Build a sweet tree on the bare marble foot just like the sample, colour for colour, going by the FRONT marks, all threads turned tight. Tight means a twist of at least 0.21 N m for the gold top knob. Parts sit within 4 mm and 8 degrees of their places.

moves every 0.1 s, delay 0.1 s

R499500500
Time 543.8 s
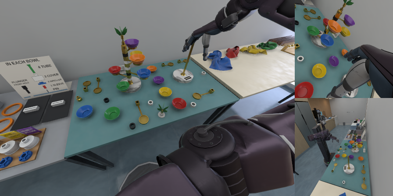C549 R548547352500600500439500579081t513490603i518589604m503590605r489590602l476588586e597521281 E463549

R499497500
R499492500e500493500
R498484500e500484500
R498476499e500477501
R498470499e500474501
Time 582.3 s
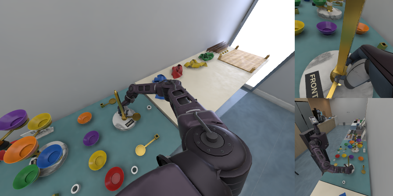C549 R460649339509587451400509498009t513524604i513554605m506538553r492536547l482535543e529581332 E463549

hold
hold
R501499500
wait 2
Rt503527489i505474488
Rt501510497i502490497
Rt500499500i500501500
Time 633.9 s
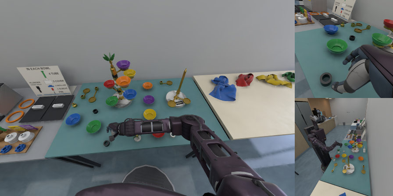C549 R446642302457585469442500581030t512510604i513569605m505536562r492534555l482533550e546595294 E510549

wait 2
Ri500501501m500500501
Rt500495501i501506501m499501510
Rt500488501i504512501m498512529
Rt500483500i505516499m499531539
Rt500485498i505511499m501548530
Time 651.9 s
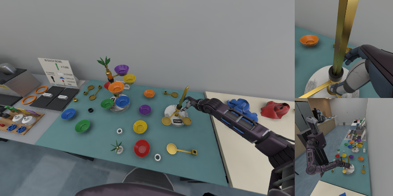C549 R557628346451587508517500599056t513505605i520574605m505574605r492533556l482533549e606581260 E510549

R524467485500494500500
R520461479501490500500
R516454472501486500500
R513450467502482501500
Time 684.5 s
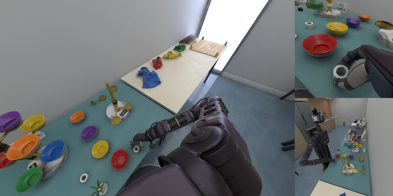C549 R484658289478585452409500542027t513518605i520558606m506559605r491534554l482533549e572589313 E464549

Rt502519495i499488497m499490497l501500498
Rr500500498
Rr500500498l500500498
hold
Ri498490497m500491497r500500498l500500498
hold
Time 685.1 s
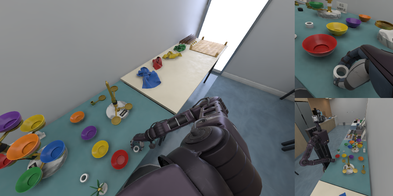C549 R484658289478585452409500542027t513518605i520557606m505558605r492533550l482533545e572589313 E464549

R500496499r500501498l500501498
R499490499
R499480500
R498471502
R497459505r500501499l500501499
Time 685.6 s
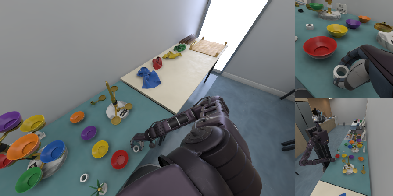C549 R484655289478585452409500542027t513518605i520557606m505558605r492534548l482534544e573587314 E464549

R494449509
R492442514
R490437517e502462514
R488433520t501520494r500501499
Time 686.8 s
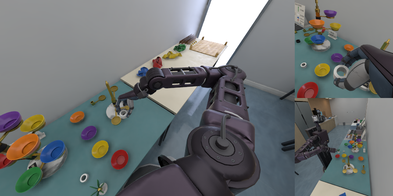C549 R474587309478585452409500542027t512519604i520557605m505558605r492536547l482535543e572557324 E464549

R479458538
R475475547e469492516
R471488555
R469499560
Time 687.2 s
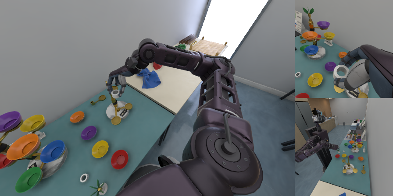C549 R467571322478585451409500541027t512519604i520557605m505558605r492536547l482535543e562553330 E464549

R467507562
R468514560
R469518557
R473519548
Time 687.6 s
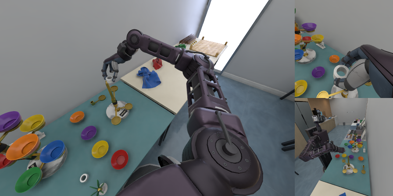C549 R455571345478584451409501541027t512519604i520557605m505558605r492536547l482535543e546554335 E464549

R479518536
R486515521
R492512510
hold
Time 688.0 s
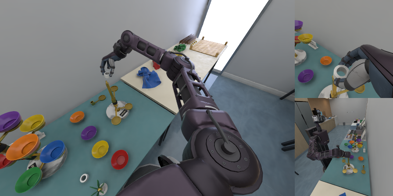C549 R447578360478584451409500541027t512519604i520557605m505558605r492536547l482535543e531557336 E464549

R499503500
hold
hold
hold
hold
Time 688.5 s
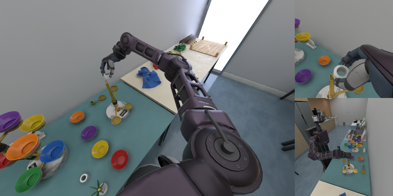C549 R446579361478585451409500542027t512519604i520557605m505558605r492536547l482535543e531557336 E464549

hold
R500499498
hold
R500499498
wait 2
R499501495501500499500
R497502491502500499500e504498500
R495504487e505498500
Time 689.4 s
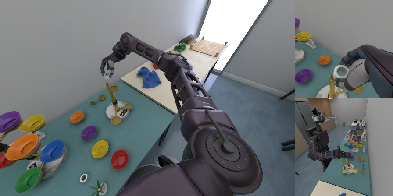C549 R446579360478585452409500542027t512519604i520557605m505558605r492536547l482535543e531557336 E464549

R493505485503500499500
R495508488
R497509492
R499509496
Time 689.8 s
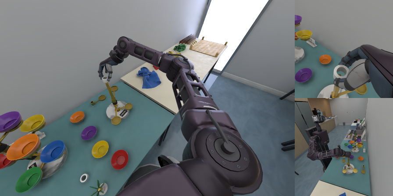C549 R444582356479587455409500542027t512519604i520557605m505558605r492536547l482535543e532557336 E464549

R499507498t503519495i498489497m500491497
hold
hold
hold
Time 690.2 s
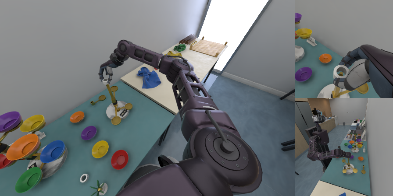C549 R444585356479587454409500542027t513518604i519557605m505558605r492536547l482535543e533558336 E464549

hold
R500502499
R500504499500500501500
R500506499
R500506499t501520495i499489497
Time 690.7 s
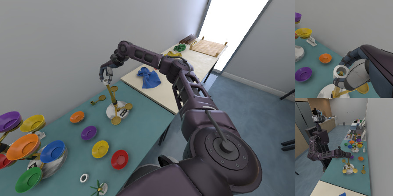C549 R444586356479586454409500542027t513518604i519557605m505558605r492536547l482535543e533559336 E464549

R500506499
R499506499
R499504498
hold
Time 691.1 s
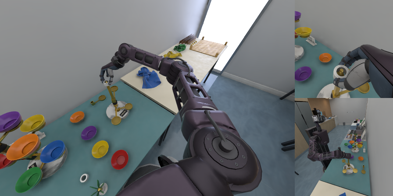C549 R444588356479586454409499542027t513518605i519557605m505558605r492536547l482535543e533560336 E464549

hold
hold
R500504499
R500511499
R500523499
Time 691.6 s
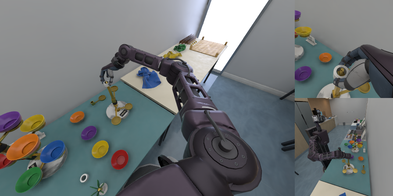C549 R444589356478586454409499542027t513518605i519557605m505558605r492536547l482535543e533561336 E464549

R500533498
R500542498
R500546499
R500545499t500520495e497519496
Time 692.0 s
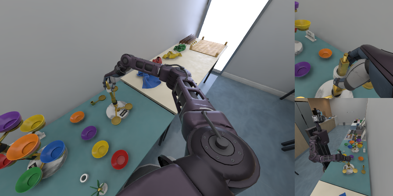C549 R444602356478586454409500542027t513518605i519557605m505558605r492536547l482535543e533567335 E464549

R500541499
R500532498
R500523498
R499513498
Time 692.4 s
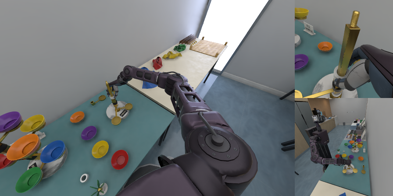C549 R444617356479586454409500542027t511518604i519557605m505558605r492536547l482535543e532574333 E464549

R499507499t502517496i499491498m500493498
Rt502514497i499493498m500494498
R500501499t502515497
Rt502517496i499491498m500493498
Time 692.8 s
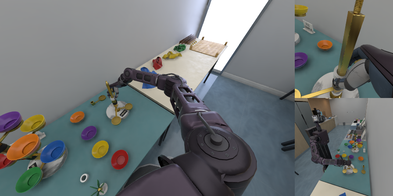C549 R444620356478586454409499542027t512518605i519557606m505558605r492536547l482535543e531576333 E464549

Rt502518495m500492497
Rt502520494i499489497m500491497
Rt501510498i499495499m500496499
Rt500499500i499500500m499500500
Rt500498500i500502500m500502500
Rt500496500i500504500m500504500
Rt500491500i500512500m500510500r500500501l500500501
Rt500487500i500515499m500514500r500497503l500498504
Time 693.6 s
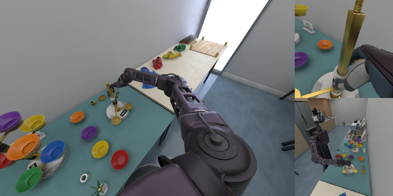C549 R444620356479586454409500542032t512516604i520559606m505561605r492536547l482535543e531576333 E464549

Rt500491500i500511499m500510500r500498505l500499503
Rt500496500r500499503l501498503
Rr500500502l501499504
Rr500501503
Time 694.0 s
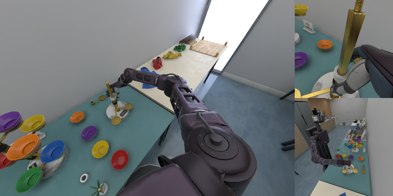C549 R444620356479586454409499542057t512504604i520574605m506573605r492534551l482533546e531576333 E464549

hold
Rt500501500r500500503
Rl500500501
hold
R501497500
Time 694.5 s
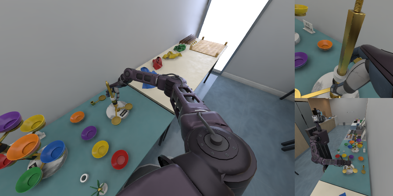C549 R444620356478586454409499542056t512505605i520574605m506574605r492534555l482532550e531576333 E464549

R502495503
R504491508
R506487513
R511481519501501499500
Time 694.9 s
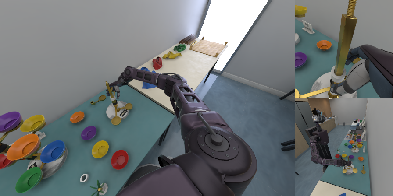C549 R445618358478586454409499542056t512505605i520574605m506574605r492534555l482532550e531575333 E464549

R518477522501503498500
R528473522503507497500
R537473519504512496500
R546471516506517495500
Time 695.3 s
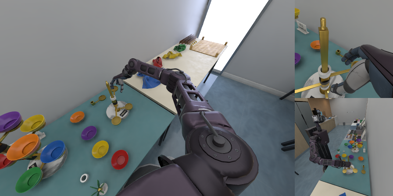C549 R453610366478588457412501547056t512505605i520574605m506574605r492534555l482532550e534571334 E464549

R553471512506521494500e556474494
R557469511507523493500e557471490
R558470510506524492500
R559470510505524491500
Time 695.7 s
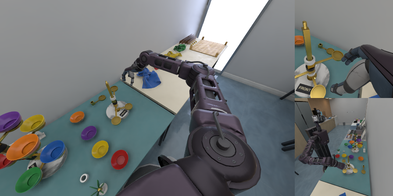C549 R474598373476593473430502572056t512505605i520574605m505574605r492534555l482532550e557559331 E464549

R559470511504525490500
R556472510504523490500
R549475509503521491500
R539480507502517492500
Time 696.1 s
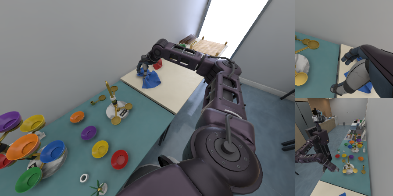C549 R496587377480597485455505589056t512505605i520574605m505574605r492534555l482532550e570553325 E464549

R527486505501512494500
R516492503500507496500
hold
R501498500
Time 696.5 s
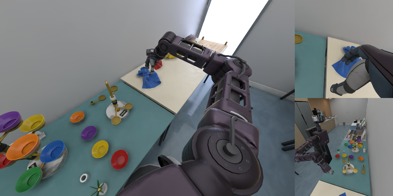C549 R504584379484598488467506594056t512505605i520574605m505574605r492534555l482532550e573552324 E464549

R499499499500500500500
hold
hold
R500495499e501493500
R500487499e501485500
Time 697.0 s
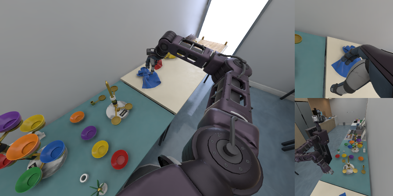C549 R504583379484598488467506594056t512505605i520574605m505574605r492534555l482532550e573552324 E464549

R499477499e500476500
R499472498e500473500
R499470499e500472500
R499473499e500473500
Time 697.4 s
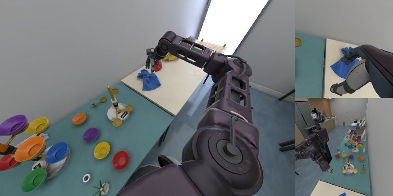C549 R504584379484598488467506594056t512505605i520574605m505574605r492534555l482532550e573553324 E464549

R499480499e500479500
R499489499
hold
hold
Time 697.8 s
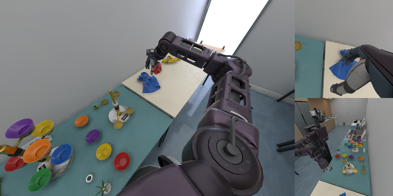C549 R503584379484598488466506594056t512505605i520574605m505574605r492534555l482532550e573552324 E464549

hold
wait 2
B501502504
B502505511
B504509520
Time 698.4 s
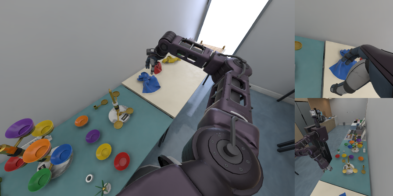C549 R503584379484598488467506594056t512505605i520574605m505574605r492534555l482532550e572552324 E464549

B506513528
B508517536
B509520543
B511524550
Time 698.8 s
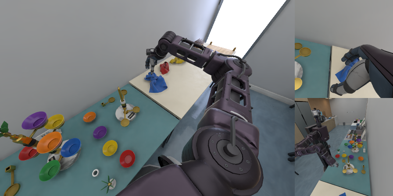C549 R503584379484598488466506594056t512505605i520574605m505574605r492534555l482532550e572552324 E464549

B512527557
B513530564
B514533570
B515536574
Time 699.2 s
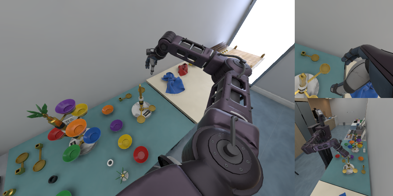C550 R503584379484598488466506594056t512505605i520574605m505574605r492534555l482532550e568552325 E464549

B515538579
B515539582
B516541586
B517542588
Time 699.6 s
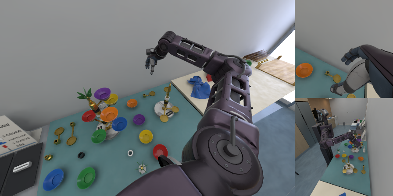C550 R503584379484598488466506594056t512505605i520574605m505574605r492534555l482532550e573552323 E464549

R499499498 B517542588
B517542588
B517543589
B516542588
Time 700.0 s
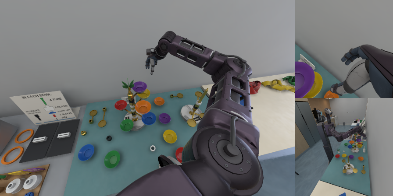C550 R503584379484598488466506594056t512505605i520574605m505574605r492534555l482532550e573552323 E464549

B516541586
B516539582
B515537579
B514535574
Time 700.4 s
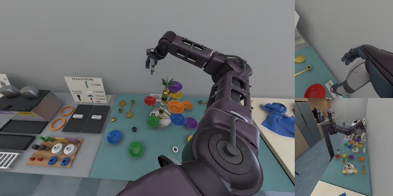C549 R504584379484598488466506594056t512505605i520574605m505574605r492534555l482532550e573552323 E465549

B513532568
B513530563
B512527557
B511524551
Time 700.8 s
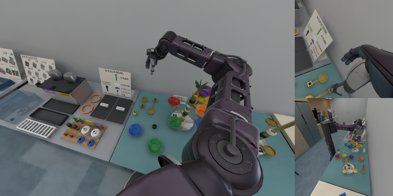C549 R504584379484598488467506594056t512505605i520574605m505574605r492534555l482532550e573552323 E465549

B509520543
B507517535
B506513528
B504509520
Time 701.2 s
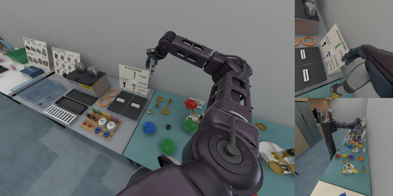C549 R504584379484598488467506594056t512505605i520574605m505574605r492534555l482532550e573552323 E465549

B502505511
hold
hold
hold
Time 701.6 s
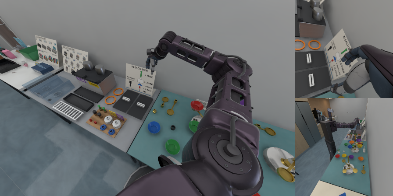C549 R504584379484598488467506594056t512505605i520574605m505574605r492534555l482532550e573552323 E465549

hold
hold
hold
Rt500499500i499502501m500497499
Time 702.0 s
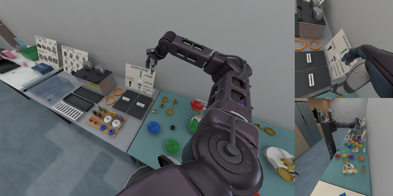C549 R504584379484598488467506594056t512505605i520574605m505574605r492534555l482532550e573552324 E464549

Rt500494500i497507501m499484493
Rt500489500i495511500m499467476
Rt501487499i495511498m500469463
Rt500490499i496507498
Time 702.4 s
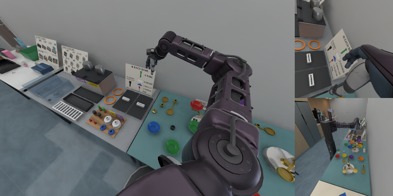C549 R503584379484598488466506594056t512499605i517582606m504554596r492534555l482532550e573552324 E464549

Rt500495499
Rm500498494
Rm500500495
R500500499t500504501i500496501
